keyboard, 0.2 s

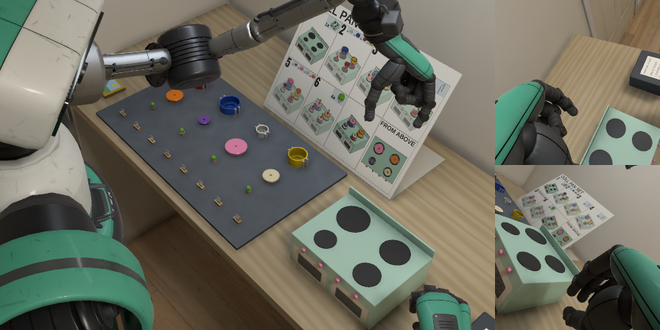R 274 892 536, 4 86 50, 7 -50 86, 12, tips 15 33 124, 21 60 125, 4 61 125, -12 61 122, -28 63 109. L 234 663 758, -19 95 -26, -98 -21 -3, 44, tips 15 -7 124, 15 -88 125, 6 -44 75, -10 -40 67, -21 -39 59. Base. Camera 1029, 0 71 70, 100 0 0

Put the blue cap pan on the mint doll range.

L> a11 f55 w63 k5 e3 l1
